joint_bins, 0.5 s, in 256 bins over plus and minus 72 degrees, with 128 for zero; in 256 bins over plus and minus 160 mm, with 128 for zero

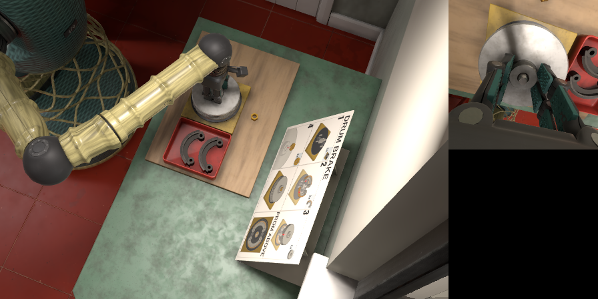R joints 112 26 82 100 -70 -88 -118, 697 37 111, 1 1 -100, 19 -98 0, 38. Torso joints 437. Camera 1115 -612 1766, -17 29 -94, 85 53 1

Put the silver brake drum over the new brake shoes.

128 128 127 128 128 129 128 0 128
